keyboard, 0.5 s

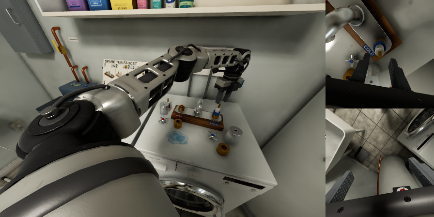R 439 54 -155, 0 100 0, -58 0 82, 110. L 307 313 473, 0 100 0, 95 0 32, 38. Base. Head 55 38. Camera 474, 0 61 79, 100 0 0

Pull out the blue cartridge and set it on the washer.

L> f39 w1
